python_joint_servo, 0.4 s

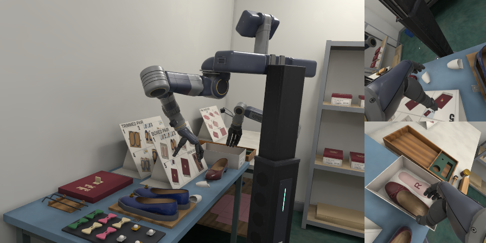R joints 73 39 -97 115 20 -94 92, 413 -215 136, -1 36 -93, 59 -75 -30, 61, tips 15 9 124, 21 85 126, 4 85 125, -13 86 121, -27 88 109. L joints 93 90 -125 129 100 -61 -104, 192 243 163, 14 4 -99, 60 79 12, 96, tips 15 12 123, 21 -106 124, 4 -106 125, -13 -107 122, -28 -104 102. Torso joints 699. Base. Camera -919 1043 553, 81 -56 -16, -56 -83 6
right.servo_j([1.281, 0.678, -1.687, 2.006, 0.353, -1.642, 1.603])
right.gripper.move(0.061)
right.move_thumb(0.015, 0.009, 0.124)
right.move_index(0.021, 0.085, 0.126)
right.move_middle(0.004, 0.085, 0.125)
right.move_ring(-0.013, 0.086, 0.121)
right.move_little(-0.027, 0.088, 0.109)
left.servo_j([1.620, 1.565, -2.179, 2.245, 1.752, -1.071, -1.809])
left.gripper.move(0.096)
left.move_thumb(0.015, 0.012, 0.123)
left.move_index(0.021, -0.106, 0.124)
left.move_middle(0.004, -0.106, 0.125)
left.move_ring(-0.013, -0.107, 0.122)
left.move_little(-0.028, -0.104, 0.102)
torso.move(0.699)
base.move(0.000, 0.000, 0.000)

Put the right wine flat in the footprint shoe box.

right.servo_j([1.349, 0.785, -2.038, 2.177, 0.151, -1.459, 1.504])
right.move_middle(0.005, 0.086, 0.124)
right.move_ring(-0.013, 0.086, 0.122)
left.servo_j([1.620, 1.566, -2.177, 2.245, 1.754, -1.072, -1.809])
